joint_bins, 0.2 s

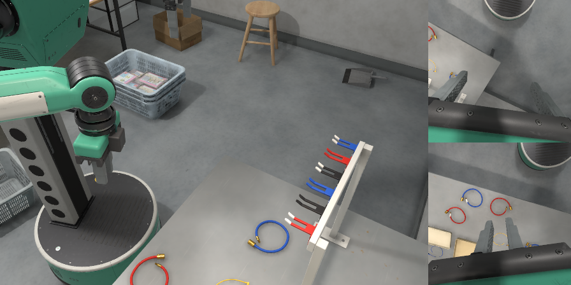R joints 131 76 -132 116 -83 90 -150, 458 -449 1171, -9 -6 -99, -10 99 -5, 22. L joints 107 17 -87 100 -72 95 -96, 501 -18 1296, 0 0 -100, 0 100 0, 110. Torso joints 793. Camera 782 -874 1713, -16 71 -69, 98 22 -1

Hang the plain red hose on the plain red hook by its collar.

87 117 144 120 115 111 127 51 128 128 128 128 128 128 128 255 127
